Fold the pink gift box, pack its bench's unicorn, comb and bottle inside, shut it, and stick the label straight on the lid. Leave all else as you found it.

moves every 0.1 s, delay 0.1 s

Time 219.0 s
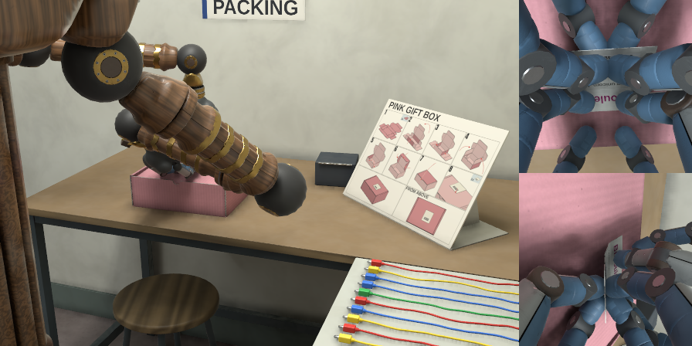C519 R450629651533559574580441511004t500488676i512500676m501511676r488500676e512608543 L456630667502600506409504459035t500527679i528500679m500473679r472500679e353547644

Lt500501500
hold
Rm499495497 Lt500502501
hold
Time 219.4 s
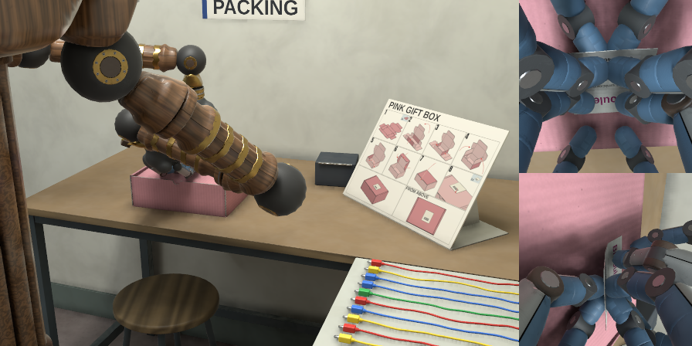C519 R450629651533559574580441511004t500488676i512500676m501511676r488500676e511608543 L456630667502600506409504459034t500527678i527500678m500473679r472500679e352547644

hold
R500499499 Li501501501
R500499498
hold
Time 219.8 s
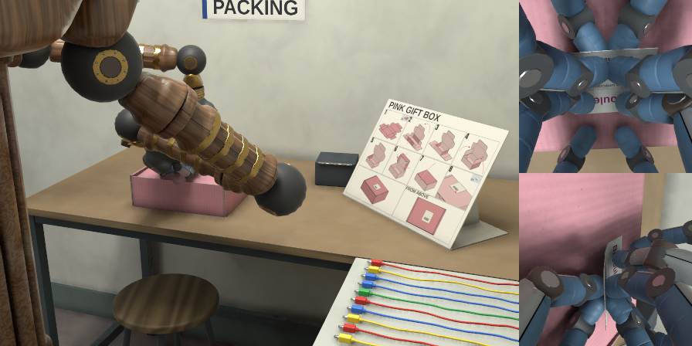C519 R450629651533559574580441511004t500488676i512499676m501511676r488500676e512608543 L456630667502600505409504459035t500527678i527500678m500473679r472500679e353547644

Rt500505497i494501497m499493496r503502498 Lt500502502
Rt500506496i493501496m499491495r505502497
Rt500507496i492501495 Lt500503502
R499499499 Li501501501
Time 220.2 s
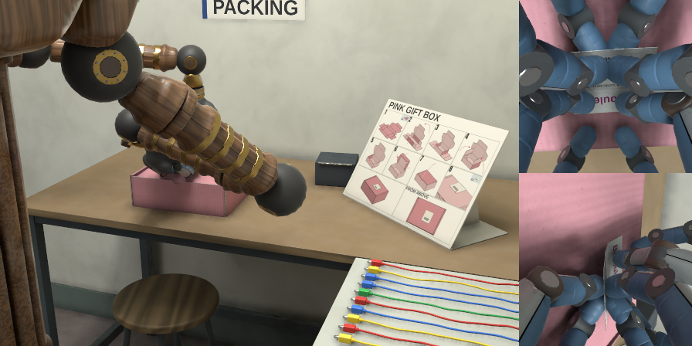C519 R450629651533559574580441511004t500488676i512500676m501511676r488500676e512608543 L456630667502600505409504459034t500527678i527500679m500473679r472500679e353547644

Rr505501497
R500499499
hold
R499499499m499491494
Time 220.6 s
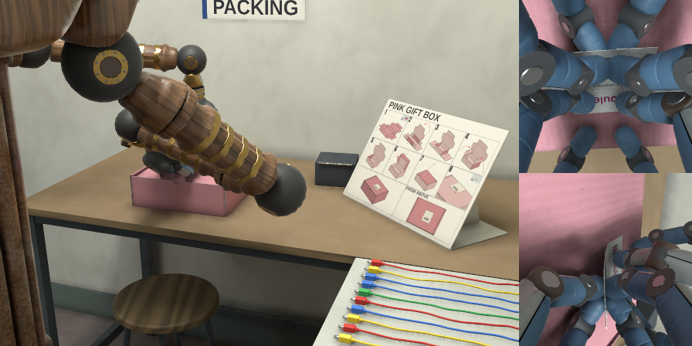C519 R450629651533559574580441511003t500488676i512500675m501511676r488500676e512608543 L456630667502600505409504459035t500527679i527500679m500473679r472500679e353547644

Lt500504502
Li502501501
hold
Rt500505497i494500496m499492496r504501498
Rt500502499i498500499m500497499r501500500
Rt500499500i501499500m499501500r499500500
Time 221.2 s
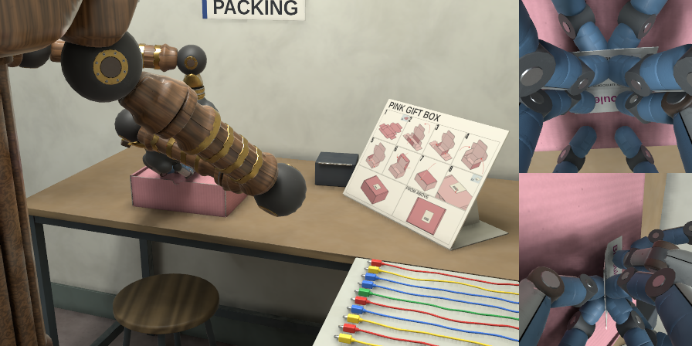C519 R450629651533559574580441511003t500488676i512500675m501511676r488500676e511608543 L456630667502600505409504459035t500527679i527500679m500473679r472500679e353547644

Rt500498500i502499500m499502500r498500500
R499500500t500498500i502500500m499503500r497500500
Rt500497500 Lt500504502i502501502
Ri501500500m500502500
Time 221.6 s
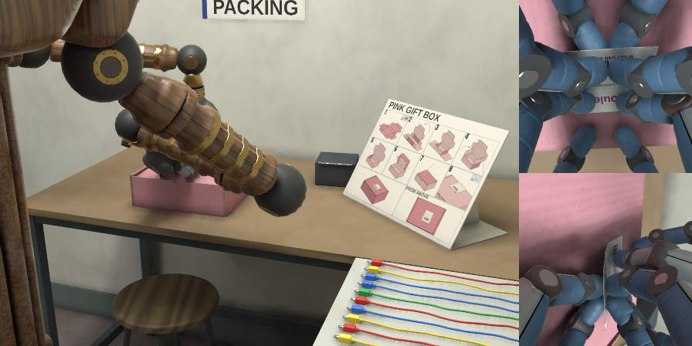C519 R450629651533559574580441511007t500487675i514499676m500514676r488500675e511608543 L456630667502600505409504459035t500527679i527500679m500473679r472500679e353547644

R499499499r497501501
Rm501500500 Li503500501
R499497499t500498501r497502501
R499496498r496502501
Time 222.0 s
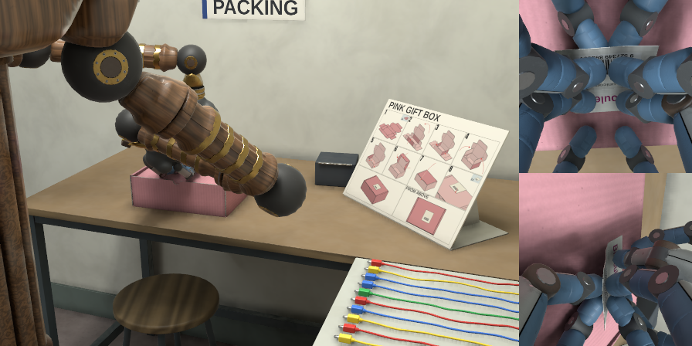C519 R450629651533559574580441511009t500486675i514499676m501515676r487499675e511608543 L456630667502600505409504459035t500528679i527501679m500473679r472500679e353547644

Rt500498501
Rr497503501
R499498498 Li503499501
Rr500501500
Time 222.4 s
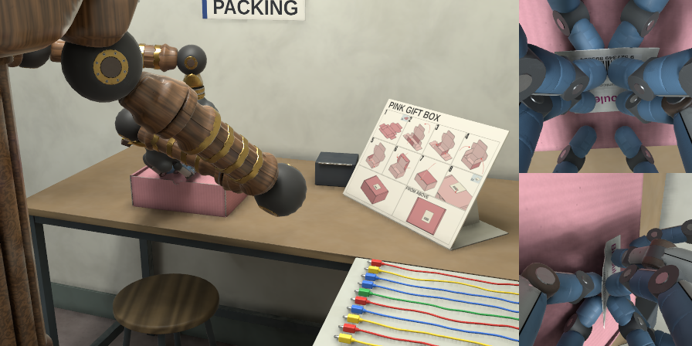C519 R450628651533559574580441511011t500484677i514499676m501515676r484501676e512608543 L456630667502600505409504459035t500528679i528501679m500473679r472500679e353547644

Rr501500500
R499498498t500501499
Rr502500500
R498498497t500502499r502500499
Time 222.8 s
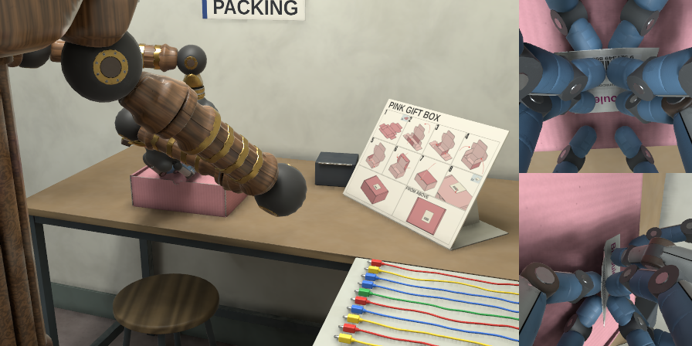C519 R450628650533559574580441511012t500483677i514499676m501515676r483501677e512608543 L456630667502600505409504459035t500527679i528500679m500473679r472500679e353547644

R498498496r503500499 Li503499502
R498499497i501501500m500501500r501500499 Lt500505503
Rt500497501i503501501m499504501r497499501
Rt500496502i505501502m499505502r495499502
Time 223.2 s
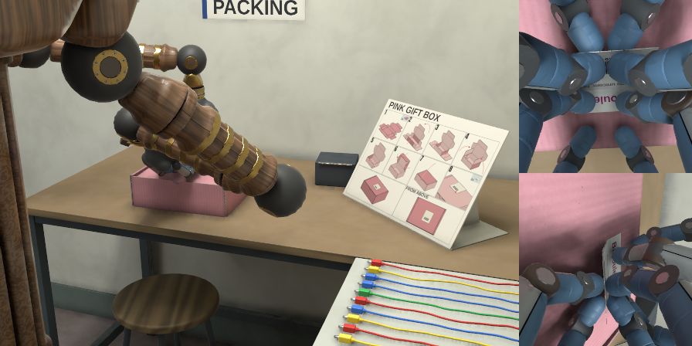C519 R449628649533559574580441511010t500485676i515500676m501515676r485501676e512608542 L456630667502600506409504459035t500527679i528500679m500473679r472500679e353547644

Rt500496502i505500502
Rt500497502i503500503m500503502r497500502 Lt500505502
Ri502500502
hold
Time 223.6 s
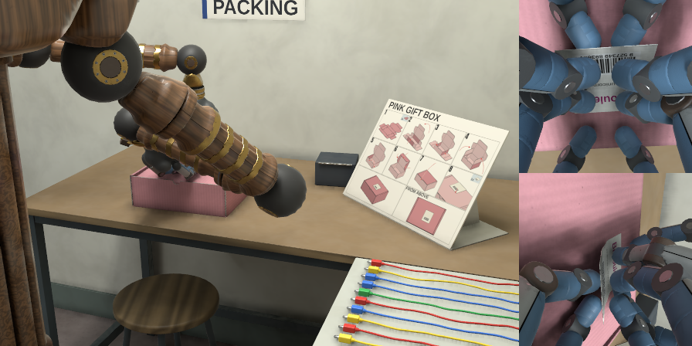C519 R450628649533559574580441511020t500480678i520500679m500520678r480500678e511608542 L456630667502600505409504459035t500527679i527500679m500473679r472500679e353547644

R500500500r499500500 Lt500505502
hold
hold
R499499498
R498499497 Li504498501
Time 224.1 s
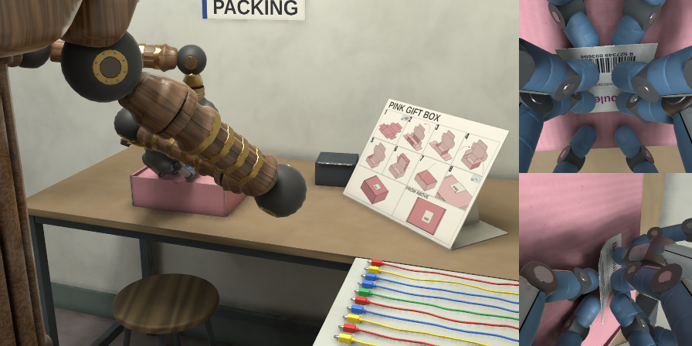C519 R450628650533559574580441511021t500479679i520500679m500520679r479500679e512608542 L456630667502600505409504459035t500528679i527501679m500473679r472500679e353547644

R498500496
R498500495
R497499493
R497499492e501499500
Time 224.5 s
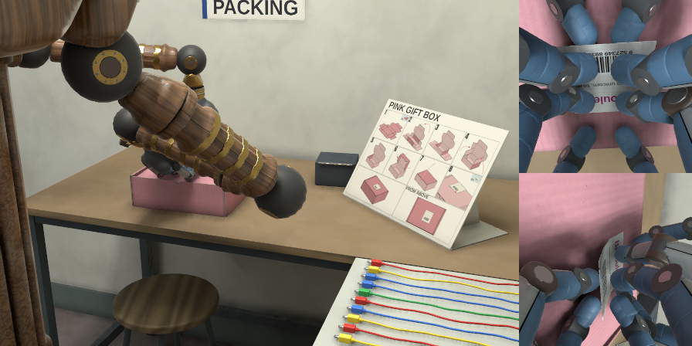C519 R449628648533559574580441511021t500479679i520500679m500520679r479500679e512609542 L456630667502600505409504459035t500527679i528500679m500473679r472500679e353547644

R496500491
R497500489500499500500 Lt500506503
R504498485498492503500
R513497482496484506500e536482458
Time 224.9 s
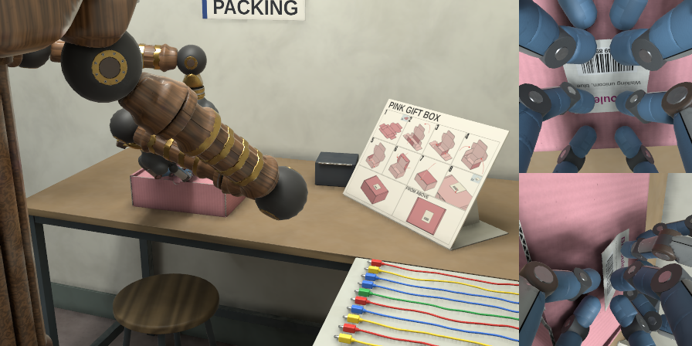C519 R448628644532559574580441511021t500479679i520500679m500520679r479500679e512609540 L456630667502600505409504459035t500527679i528500679m500473679r472500679e353547644

R523497483495481507500e545472447 Li503499502
R529500485495481508500e543466443
R531501487496482508500e540461442
R531502489497481509500e536455445
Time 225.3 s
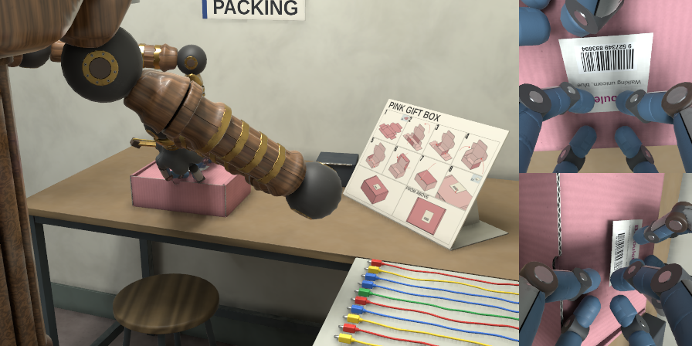C519 R456628637508565575579450535021t500479679i520500679m500520679r479500679e529599519 L456630667502600506409504459035t500528679i528500679m500473679r472500679e353547644

R529503491497482509500e531452454
R519505494498489506500e518468473
R507507498 Li502499501
R500507500500499501500r495498503
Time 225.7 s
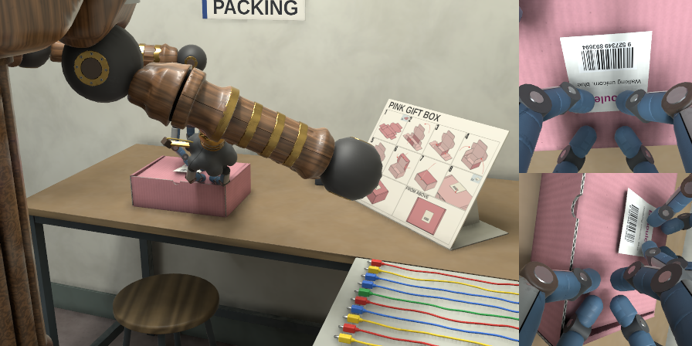C519 R466629633484568572574460554021t500479679i520500679m500520679r483501677e541583501 L456630667502600506409504459036t500528679i528500679m500473679r472500679e353547644

Rr492497504
R501505501r490496505
Rr489496505
Rt500498501r488495505
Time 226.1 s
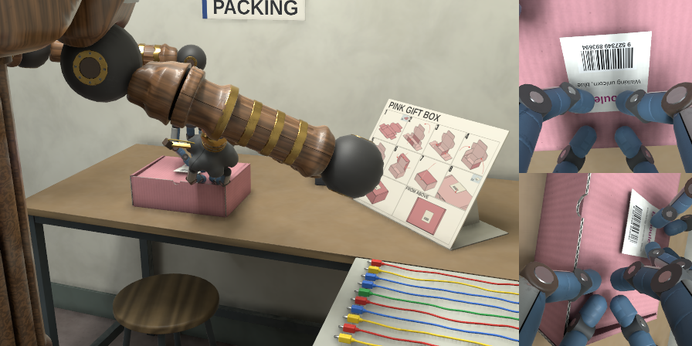C519 R466630633483568571573460555020t500480678i520500679m500520679r486502677e542582501 L456630667502600506409504459035t500528679i528500679m500473679r472500679e353547644

Rr486495505 L496502500
Rr485494505 L493499500
Rr484494505 L490499496
Rt500498501r483494506 L488501490t500504501i500501500
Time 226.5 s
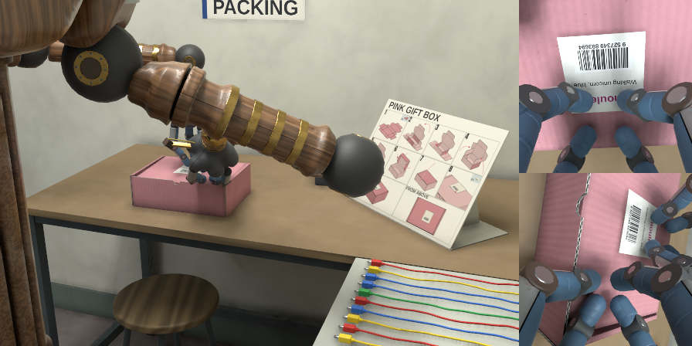C519 R467629633483568571573460555020t500480679i520500679m500520679r485502677e542582501 L454630667502600506409504459038t500530680i530499680m500473679r472500679e351547644

Rr482494506 L488502482i498501499
Rr481494506 L489502476t500502500
Rt500498501r480494506 L491501475
Rr479494507 L493501478t500501500
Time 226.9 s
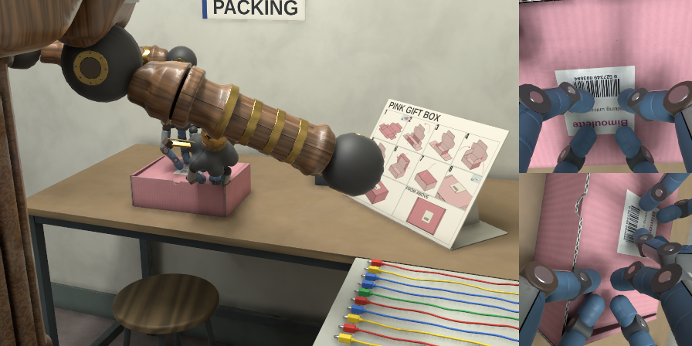C519 R466629633484568571573460555021t500480679i520500679m500520679r484501677e542582501 L450630659502600506409505459038t500530680i528500679m500473679r472500679e346548645

Rr479493507 L500501485
Rr478493507 L507501493t500499500
Ri503500501r478493507 L512501504
Rr477493507 L514501513
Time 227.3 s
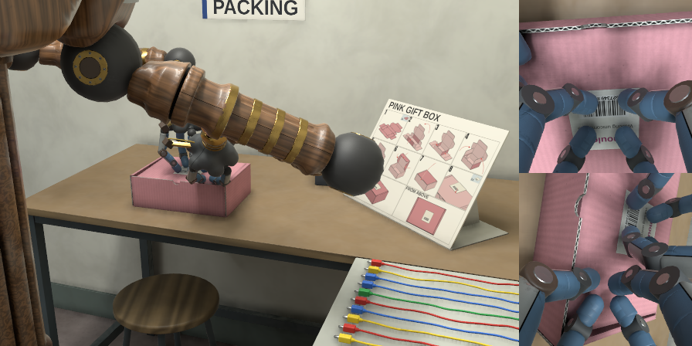C519 R466629633484568571573460555022t500479679i515502677m500520679r483500677e542581501 L451630654502600506409505459038t500530679i525502678m500473679r472500679e345549645

Rt500499500i508498503r476493507 L512501521t500498500i504498501
Rt500500499i504499501r476493507 L509500525
Ri501500500r475493507 L506501524t500498500i501500500
Rt500501500i499500500 L504501520i499500500
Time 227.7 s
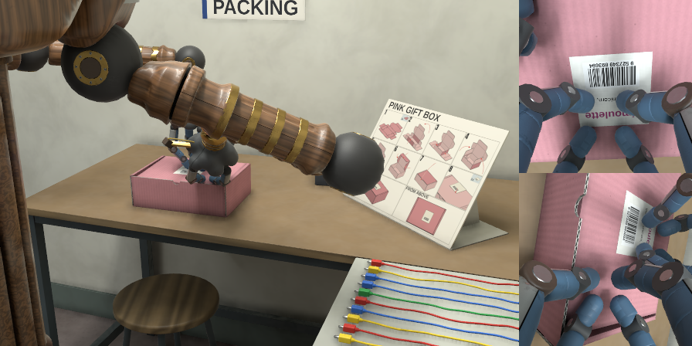C519 R466629633484568571573460555022t500478679i522500679m500520679r483500678e542581502 L456630663502600505409504459036t500528679i529500679m500473679r472500679e351550644

Rr474493507 L501501512
Ri499500500
Rr473493508
hold
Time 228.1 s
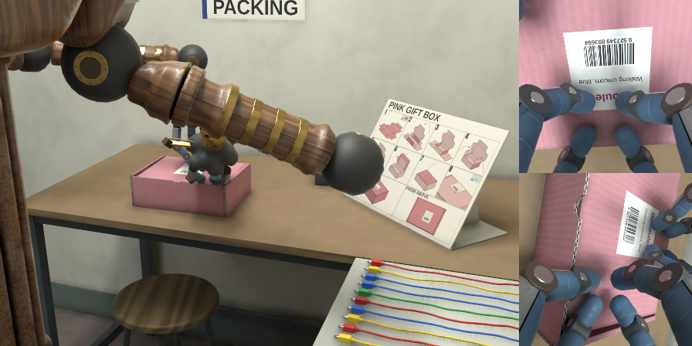C519 R466629633484568571573460555021t500479679i521500679m500520679r482500678e542581502 L456630667502600505409504459034t500527679i528500679m500473679r472500679e353550643

R501505500r473492508 L499500501
R501496500r472492508 L499491501t500501500
R502485499t500498500i502500500m500503500r469492508 L498478500t500504500i502500499m500497500r498500500e500487502
R502472498501500501500t500492500i508500500m500509500r466494505e507482501 L492461499t500508500i507500500m500492500r493500500e492478504
R503463498500499500500t500487500i513500500m500514500r468498501e511471504 L482451497m500493500e483476506
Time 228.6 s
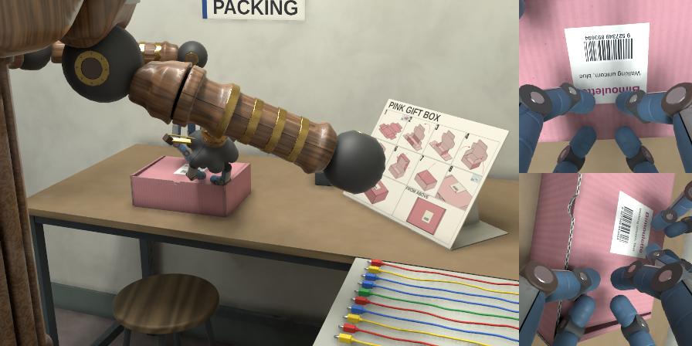C519 R467626634483568571573460555022t500479679i521500679m500521679r469495682e543580501 L457626668502600506409504459036t500528679i528500679m500472679r472500679e353547644

R512464496499495498500t500489500r489503497e515456499 L463460495499500499500t500504500e464483507
R522471492497491496500r512506496e516444491 L446477494e448493510
R531478491496489495500r521506496e514436486 L438487494498499499500e440498507
R535483490496487495500r518504497e510434483 L438490493498499499500e439499504
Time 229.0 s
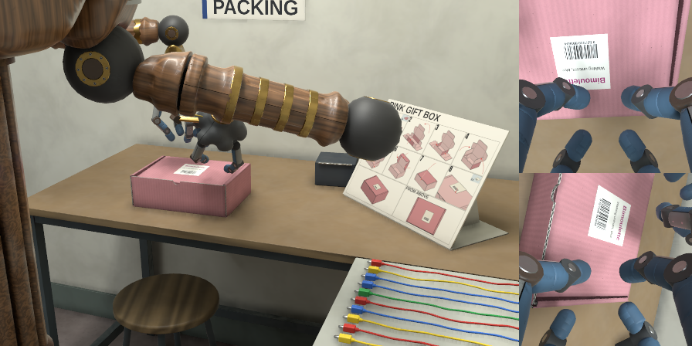C519 R473612631481570568568459561048t500466679i533500679m500534679r447496682e549562500 L442610666503600506409506459050t500535679i534500679m500466679r466500679e336539647

R538486489496487494500e506437486 L438490492498499499500e439500498
R539486488495487494500e502446488 L438490492497500499500e439502495
R538486489495487494500e499459491 L438490493497500499500e442501491
R537487490495487494500 L438490493e442499488
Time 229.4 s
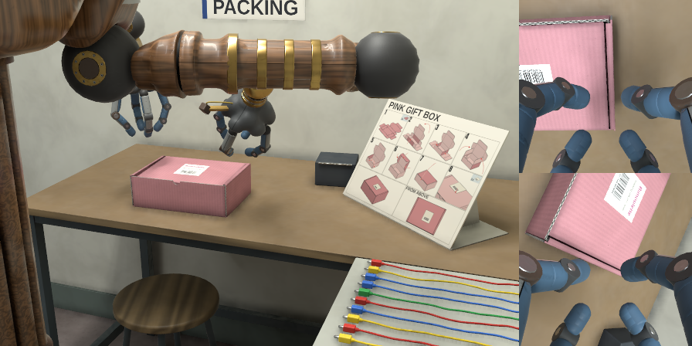C519 R489606627475576559551459575049t500466679i534500679m500535679r464500679e552535492 L416605662506600504410508458050t500535679i534500679m500465679r466500679e308538646

R536488489495487494500 L438491493498499499500e442500484
R534488489495488495500 L442492494e446501482
R520492493497493497500 L463494496
L486498498
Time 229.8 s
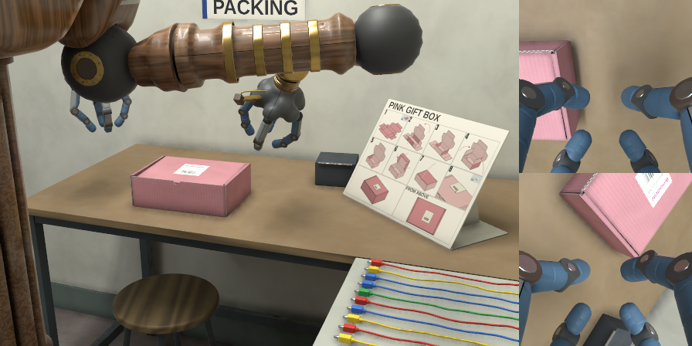C519 R505601622471582549533461586049t500466679i534500679m500535679r465500679e551527487 L390601659509600503410509457050t500535679i534500679m500465679r466500679e282538639

R500501500
hold
hold
hold
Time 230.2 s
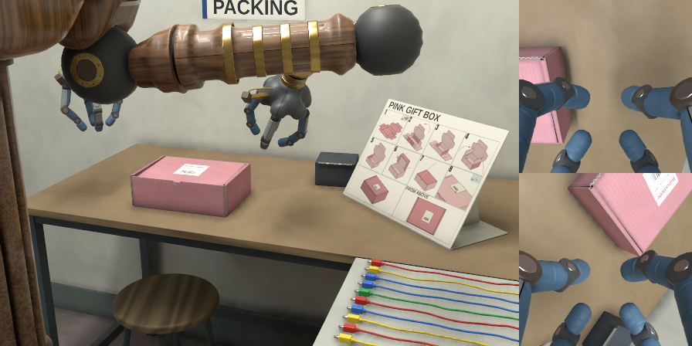C519 R507600622471583547531461587049t500466679i534500679m500535679r465500679e551527487 L387601658508600502410508457050t500535679i534500679m500465679r466500679e279538638

R497498498 L499499500
R497498498 L499499501
L499500501
hold
